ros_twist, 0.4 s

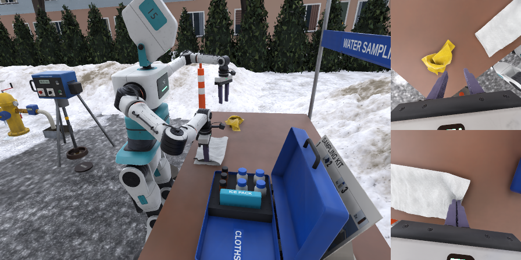R 365 -99 26, 1 11 -99, -7 -99 -11, 2. L 441 364 198, 0 0 -100, -60 -80 0, 50. Base. Camera 479 -1127 667, -15 90 -42, 99 14 -5

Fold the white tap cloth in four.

right_twist: {linear: {x: 0.000, y: 0.000, z: 0.000}, angular: {x: 0.00, y: 0.00, z: 0.00}}
right_gripper: {position: 0.050}
left_twist: {linear: {x: 0.000, y: 0.000, z: 0.000}, angular: {x: 0.00, y: 0.00, z: 0.00}}
left_gripper: {position: 0.050}
cmd_vel: {linear: {x: 0.000, y: 0.000}, angular: {z: 0.000}}
